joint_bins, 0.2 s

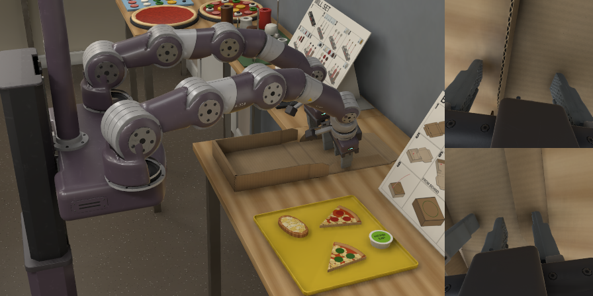R joints -12 81 -4 45 28 42 -3, 669 18 970, 24 38 -90, 1 -92 -38, 35. L joints -3 77 3 41 -4 48 5, 671 167 959, 20 4 -98, 0 -100 -4, 93. Torso joints 833. Base. Camera -118 -1418 1896, 25 84 -49, 96 -30 -1

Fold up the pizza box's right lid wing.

127 123 128 131 122 129 133 97 128 127 128 129 128 128 128 253 128 128 128 128
